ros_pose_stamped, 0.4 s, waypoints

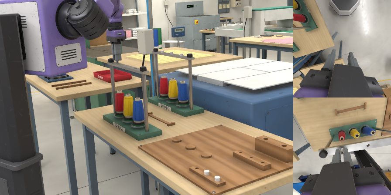R 497 24 291, -1 0 -100, -42 -91 0, 14. L 360 330 361, 0 0 -100, -58 81 0, 41. Base. Camera -784 -1088 534, 77 58 -25, 59 -81 -6
right_pose: {position: {x: 0.4967, y: 0.0238, z: 0.2909}, orientation: {x: 0.976, y: -0.217, z: -0.003, w: 0.001}}
right_gripper: {position: 0.0139}
left_pose: {position: {x: 0.3599, y: 0.3304, z: 0.3608}, orientation: {x: -0.306, y: 0.952, z: -0.002, w: 0.001}}
left_gripper: {position: 0.0410}
base: {forward: 0.0000, left: 0.0000, turn_left: 0.000}

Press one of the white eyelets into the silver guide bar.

right_pose: {position: {x: 0.4965, y: 0.0232, z: 0.2812}, orientation: {x: 0.976, y: -0.217, z: -0.003, w: 0.000}}
right_gripper: {position: 0.0000}
left_pose: {position: {x: 0.3597, y: 0.3304, z: 0.3609}, orientation: {x: -0.306, y: 0.952, z: -0.002, w: 0.002}}
base: {forward: -0.0002, left: 0.0000, turn_left: 0.000}
